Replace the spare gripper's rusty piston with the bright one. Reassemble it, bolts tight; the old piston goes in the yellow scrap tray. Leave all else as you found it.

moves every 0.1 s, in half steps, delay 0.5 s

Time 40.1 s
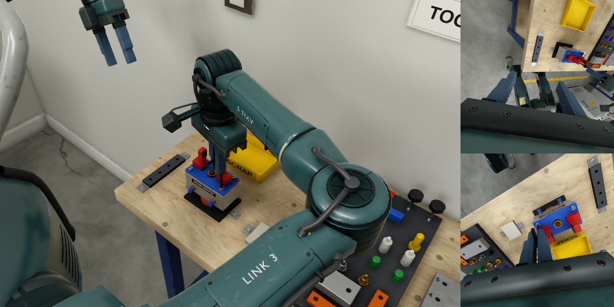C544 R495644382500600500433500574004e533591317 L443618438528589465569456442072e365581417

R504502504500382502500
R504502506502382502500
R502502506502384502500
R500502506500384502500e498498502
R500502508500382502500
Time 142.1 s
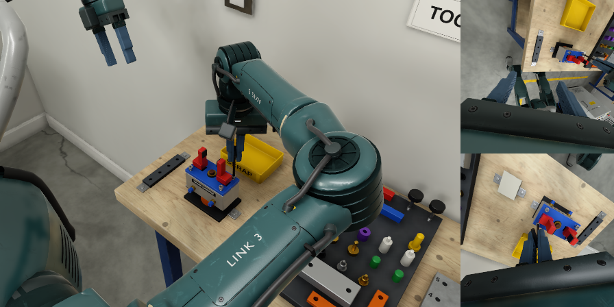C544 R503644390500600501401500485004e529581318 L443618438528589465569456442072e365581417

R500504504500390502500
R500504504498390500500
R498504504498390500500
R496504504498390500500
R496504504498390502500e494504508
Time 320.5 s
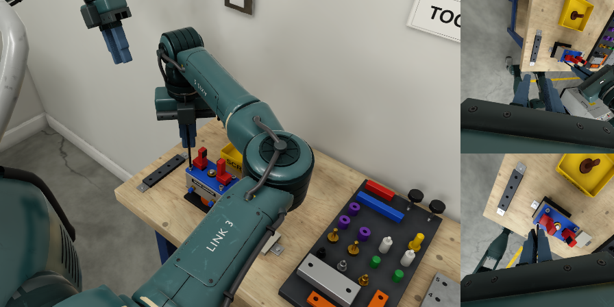C544 R479644399500600498599500511004e515594334 L444617437528590466569456442025e366585418

R500502494500616500500
R500502494500616500500
R498502494500616500500
R496502496500616500500
R494502496500616498500
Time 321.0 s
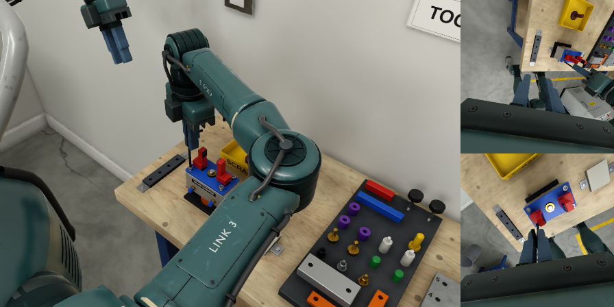C544 R480644398499600499545500411004e517593332 L444617437528590466569457442025e366585418

R494502498502616498500
R494502498502616500500
R494502500502616500500
R494502502502614500500
R494502504502614500500
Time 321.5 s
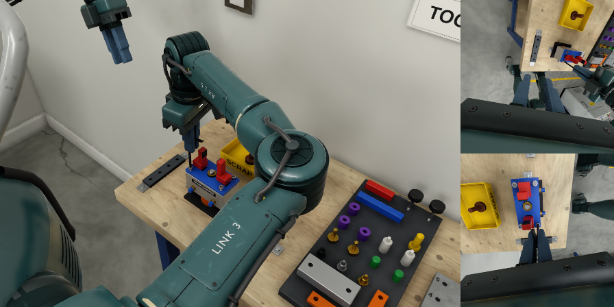C544 R480644396499600500440500420004e519591331 L444617437528590466569457442025e366585418

R494502506502616500500
R494502506500616500500
R496502508500616498500
R498502508502616498500
R498502508502616498500
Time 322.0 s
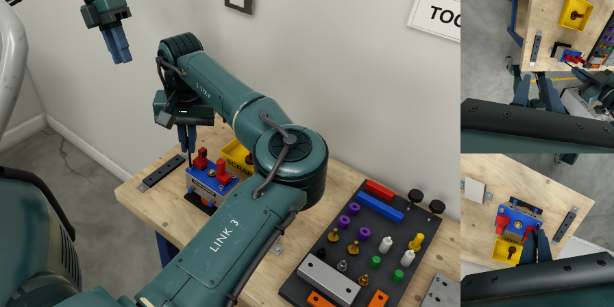C544 R479644396500600501401500517004e519589331 L444617437528590466569457442025e366585418

R500502508502616500500
R502502508502616500500
R504500508500616498500
R504500508500606498500
R502492504502558498500
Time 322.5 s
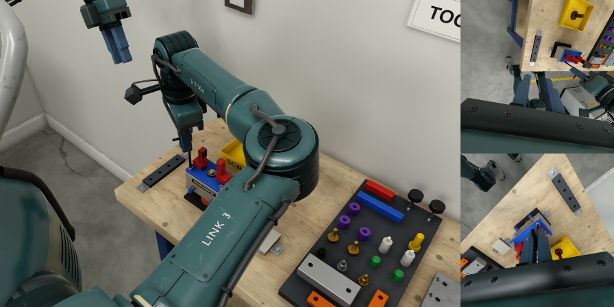C544 R477644397501600500471500596004e516587332 L444617437528590466569457442025e366585418

R500486502502502500500
R498488498502446500500
R498496496500406500500
R498500494500388500500
R498500492500386500500
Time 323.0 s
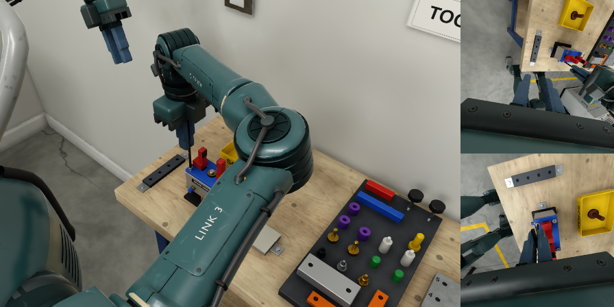C544 R478644398501600498562501578004e514585333 L444617437528590466569456442025e366585418

R502500494500386500500
R502502494498386500500
R502502494498386500500
R504500496500386502500
R506500496500386502500
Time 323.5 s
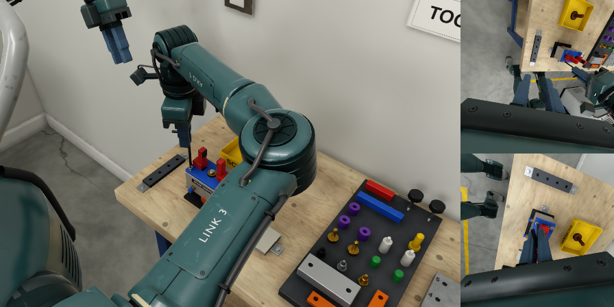C544 R477642398501600501502499600004e515585332 L444617437528590466569456442025e366585418

R506500498500386500500
R504500500500386500500
R504500500500386500500
R506502500500386500500
R506502502500386502500
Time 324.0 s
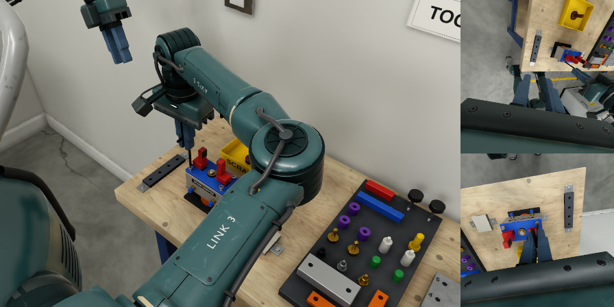C544 R478642396500600501412500548004e518588331 L444617437528590466569456442025e366585418

R506500504500386502500
R504500506500386500500
R502500506500386500500
R500500506500386500500
R500500506500386500500
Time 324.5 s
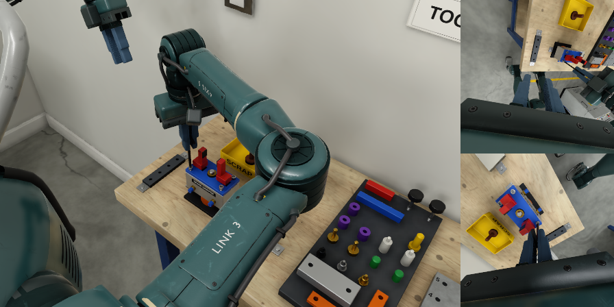C544 R480642396499600501417500445004e519590331 L444617437528590466569456442025e366585418

R500500506500386500500
R498500506500386502500
R496500504500386502500
R494500502500386500500
R494502502500394500500
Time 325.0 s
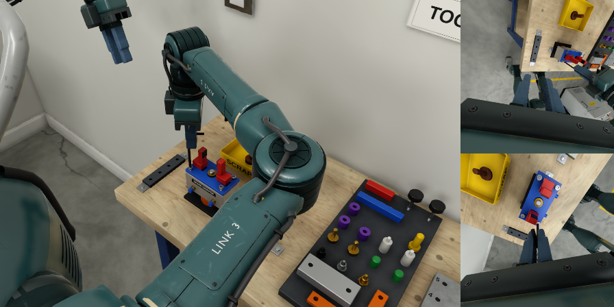C544 R480642398499600500511500401004e518593332 L444617437528590466569457442025e366585418

R496508502500434500500
R500512502500476500500
R500508500
R500504500
hold
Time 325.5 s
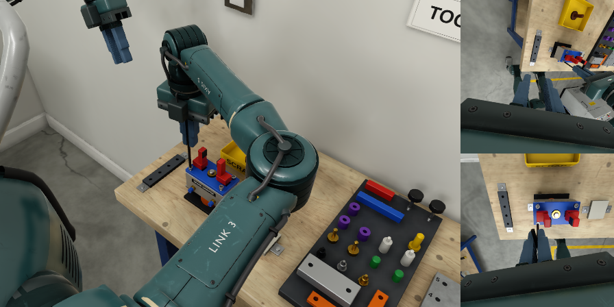C544 R480642399499600499588500453004e516594333 L444617437528590466569457442025e366585418

hold
R502502500500550500500
R504502498500600500500
R504502496500616500500
R504502496500616500500e508488492
R502502494500616500500
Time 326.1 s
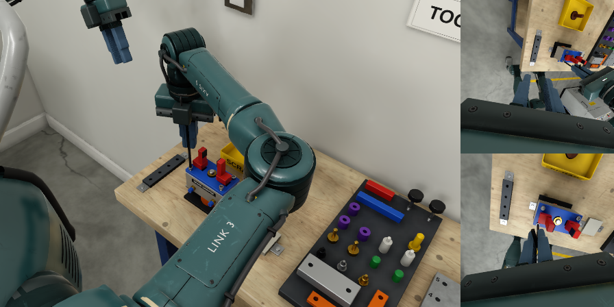C544 R479644399500600499598500482004e516595334 L444617437528590466569457442025e366585418

R500502494500616500500
R500502494500616500500
R498502494500616500500
R496502496500616500500
R494502496500614500500
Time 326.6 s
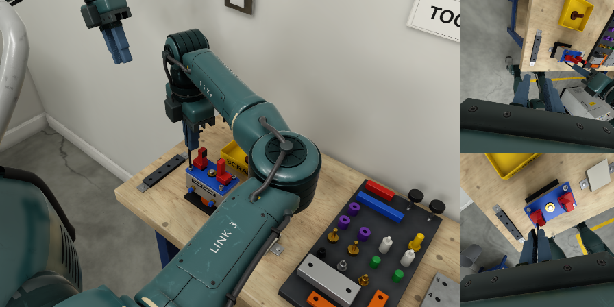C544 R480644398499600499555500416004e517593332 L444617437528590466569457442025e366585418

R494502498500614500500
R494502498502616500500
R492502500502616500500
R492502502502616500500
R494502504500616500500
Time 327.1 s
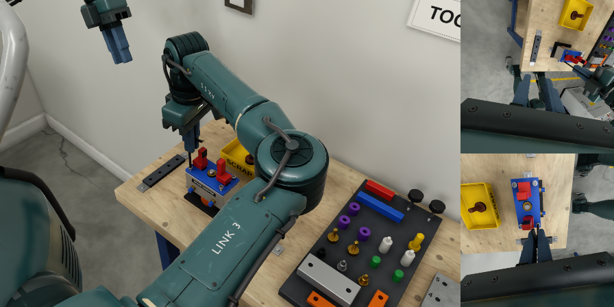C544 R480644396499600500440500420004e519591331 L444617437528590466569457442025e366585418

R494502504500616500500
R494502506502616498500
R496502506502616498500
R498502508502616500500
R498502508502616500500
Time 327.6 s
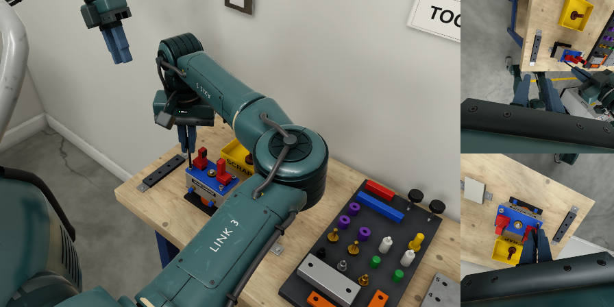C544 R479644396500600501401500517004e519589331 L444617437528590466569457442025e366585418

R500502508500614498500
R502502508500614498500
R502500508502616500500
R504500506502606500500
R502492504500560500500
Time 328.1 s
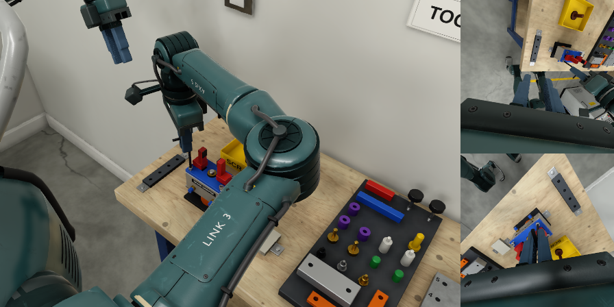C544 R477644397501600500461500592004e516587332 L444617437528590466569457442025e366585418

R500486502500502500500
R498488498502446500500
R498496494502406500500
R500500494500388500500
R500500494498386500500
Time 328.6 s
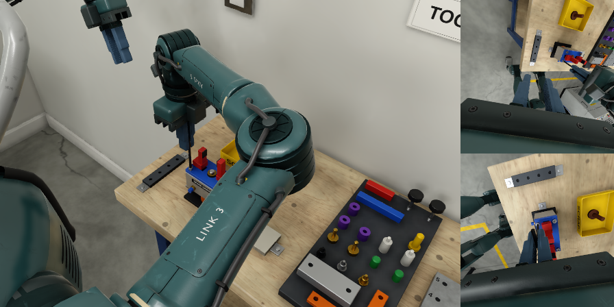C544 R478644398501600499566501575004e514585333 L444617437528590466569457442025e366585418

R500500494500386500500
R500502494500386500500
R502502494500386500500
R504500496500386500500
R506500496500386500500
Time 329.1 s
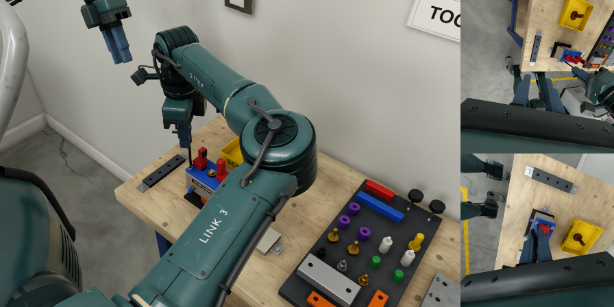C544 R477642398501600500513500599004e515585332 L444617437528590466569456442025e366585418

R506500498500386502500
R506500498500386502500
R506500500500386500500
R506500502500386500500
R506500504500386500500
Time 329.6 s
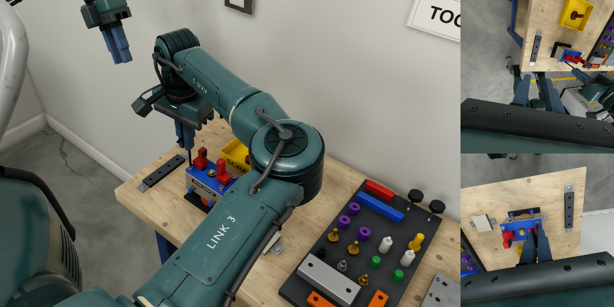C544 R478642396501600501418500557004e518588331 L444617437528590466569456442025e366585418

R504502504500386500500
R502502504500386500500
R502500506500386502500
R502500506500386502500
R500500506500386500500
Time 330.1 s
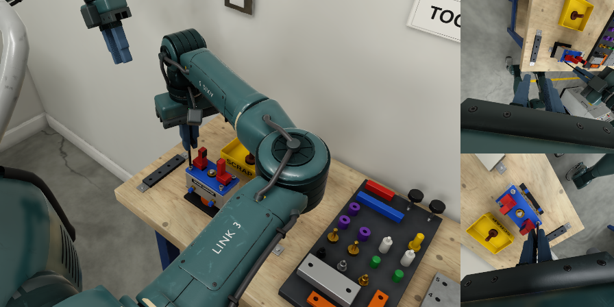C544 R480642396499600501417500445004e519591330 L444617437528590466569456442025e366585418

R498500506500386500500
R496500506500386500500
R496500504500386500500
R496500502500386500500
R496502502500392500500
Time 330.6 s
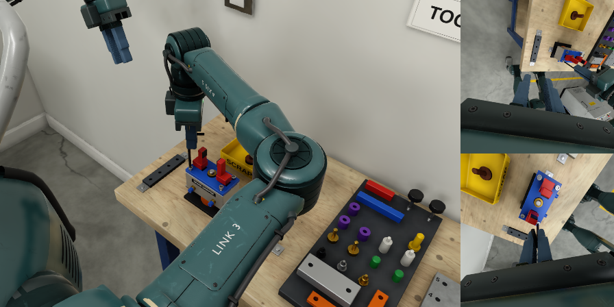C544 R480643398498600500510500401004e518593331 L444617437528590466569457442025e366585418

R498508502500434500500
R498512502500478500500
R500508500
hold
R500502500
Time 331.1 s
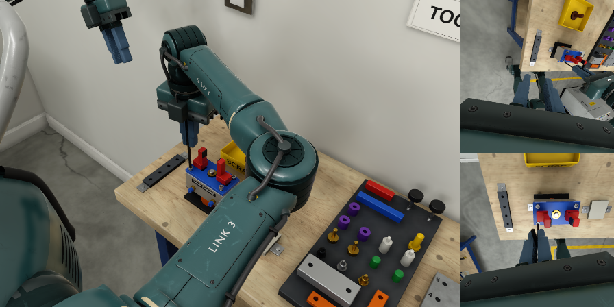C544 R479643399499600499593500463004e516594333 L444617437528590466569457442025e366585418

hold
R500502500500508500500
R502502500500548500500
R504502498500592500500
R506502496500614500500
R504502496500616500500
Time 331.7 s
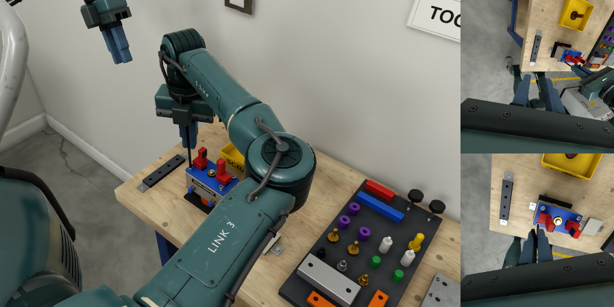C544 R479644399500600499598500481004e516595334 L444617437528590466569457442025e366585418

R502502494500616500500
R500502494500616500500
R500502494500616500500
R498502494500616500500
R496502496500616500500
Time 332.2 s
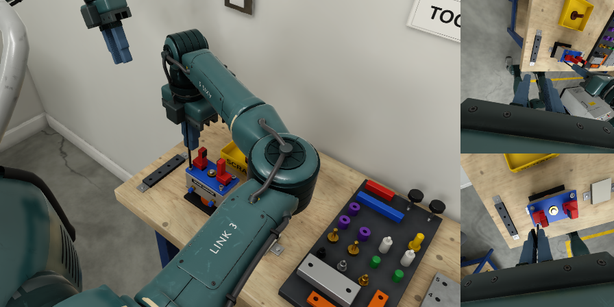C544 R480644399499600499563500423004e517595333 L444617437528590466569457442025e366585418

R496502496500616500500
R494502498500616500500
R494502498500616500500
R494502500502616498500
R494502502502616498500
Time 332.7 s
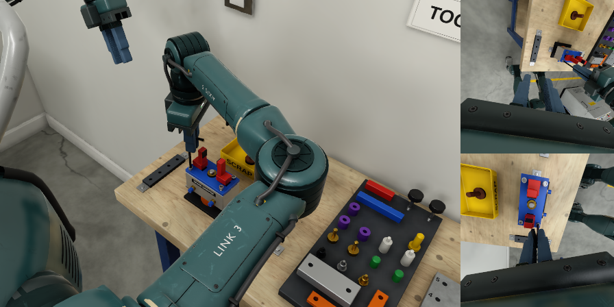C544 R480644397499600501459500409004e519594331 L444617437528590466569457442025e366585418

R494502504502616500500
R494502504502616500500
R496502506502614500500
R496502508500614500500
R498502508500616498500
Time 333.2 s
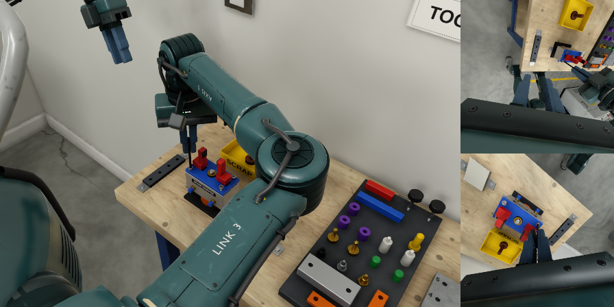C544 R479644396500600501401500484004e519592331 L444617437528590466569457442025e366585418

R498502508502616498500
R500502508502616498500e492488504
R502502508500616498500e490486504
R504502508500616498500
R504500506502606500500
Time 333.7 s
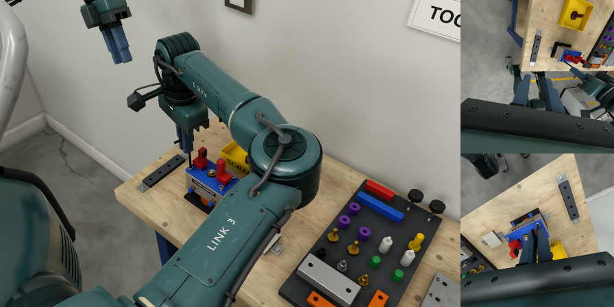C544 R477644397501600500451500587004e517590332 L444617437528590466569457442025e366585418

R502492504502560500500
R500486502500502500500
R498488498500446500500
R498496494500406500500
R500500494500388500500
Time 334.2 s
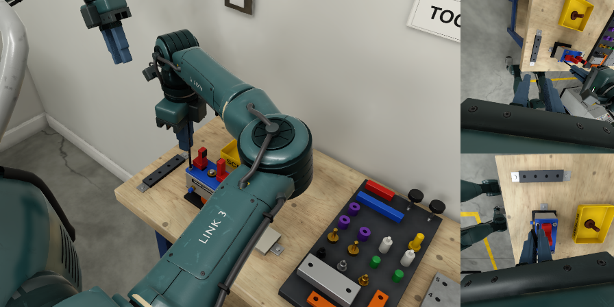C544 R477644398501600499546501589004e515587333 L444617437528590466569457442025e366585418

R500500494500386500500
R500500494500386500500
R500500494500386502500
R502500494500386502500
R504502496500386500500
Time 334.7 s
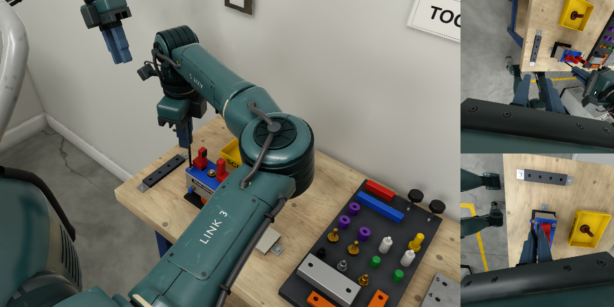C544 R477642398501600499524500597004e515587333 L444617437528590466569456442025e366585418

R506502496500386500500
R506500498500386500500
R506500500500386500500
R506500500500386502500
R506500502500386502500
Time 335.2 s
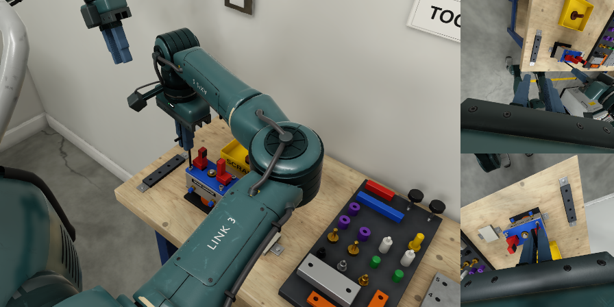C544 R478642396501600501425500566004e517589331 L444617437528590466569456442025e366585418

R506500502500386500500
R504500504500386500500
R502500506500386500500
R502500506500386500500
R502500504500386500500
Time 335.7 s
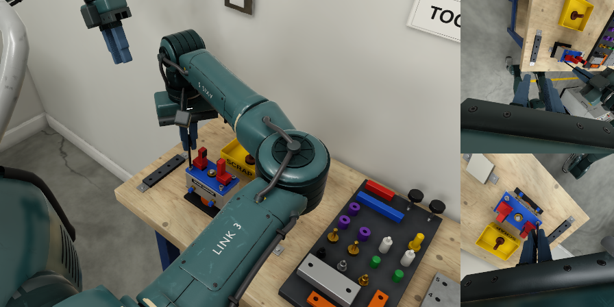C544 R479643396499600501403500474004e519591331 L444617437528590466569456442025e366585418

R500502506500386502500
R498502506500386502500
R498500506500386500500
R496500504500386500500
R496500504500386500500
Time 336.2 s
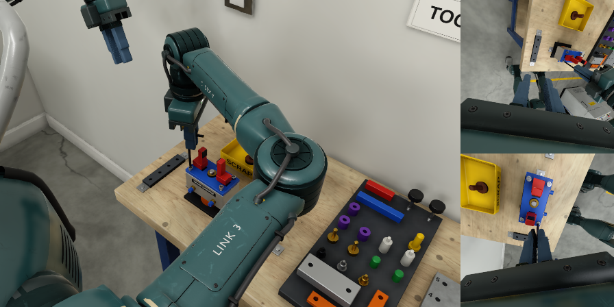C544 R480643397499600500489500401004e519593331 L444617437528590466569457442025e366585418

R496500504500392500500
R496506502500434500500
R498512500500478500500
R500510500
hold
